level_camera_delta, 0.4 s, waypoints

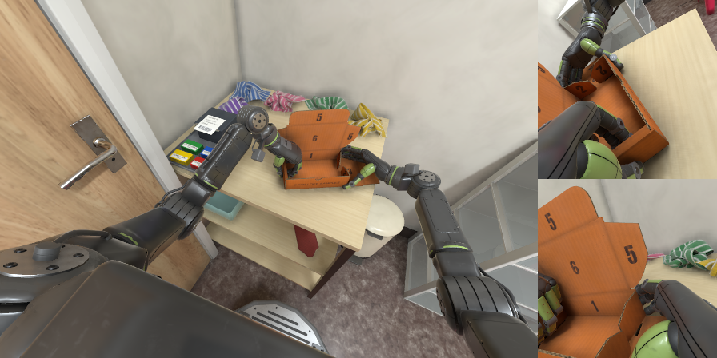R 234 504 449, -87 49 8, -7 -27 96, 96, tips 17 -20 119, 21 114 119, 5 107 125, -13 103 122, -27 103 103. L 57 513 431, -3 100 2, -100 -3 2, 3, tips 17 -32 124, 22 -51 122, 5 -50 121, -11 -45 65, -21 -40 56. Base. Camera 1334, 0 78 62, 100 0 0

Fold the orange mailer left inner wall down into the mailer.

R502504499500501500500t495502500i500498501m499492501r500498501l499499501 L497500499510492490497t502461480i498509496m500507497r500500497l501499497 B500500500
